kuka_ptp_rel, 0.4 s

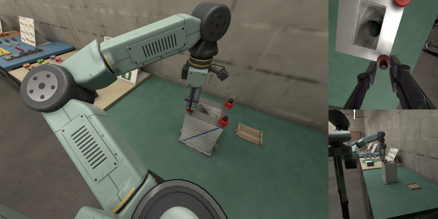R joints -69 112 60 116 56 104 33, 582 19 272, 0 0 -100, -100 0 0, 26. Torso joints 600. Base. Camera 234 23 572, 67 20 -71, 28 -96 0

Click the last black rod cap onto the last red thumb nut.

PTP_REL {A1 -0.04, A2 0.93, A3 -1.45, A4 -2.19, A5 -1.11, A6 1.77, A7 0.94}
